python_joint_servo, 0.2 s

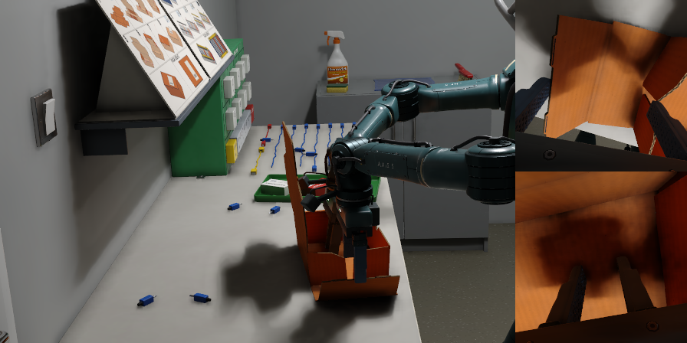R joints 86 11 -100 79 79 -74 60, 518 5 16, 18 3 -98, 19 -98 0, 35. L joints 93 52 -98 101 92 -84 59, 468 246 78, 1 -2 -100, 18 -98 2, 105. Torso joints 377. Base. Camera 454 1658 667, 13 -95 -28, -99 -11 -6
right.servo_j([1.501, 0.191, -1.739, 1.380, 1.379, -1.286, 1.045])
right.gripper.move(0.035)
left.servo_j([1.631, 0.909, -1.705, 1.759, 1.603, -1.458, 1.030])
left.gripper.move(0.105)
torso.move(0.377)
base.move(0.000, 0.000, 0.000)

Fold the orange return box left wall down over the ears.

right.servo_j([1.477, 0.181, -1.755, 1.358, 1.367, -1.265, 1.040])
left.servo_j([1.603, 0.946, -1.714, 1.754, 1.589, -1.424, 0.987])
left.gripper.move(0.104)
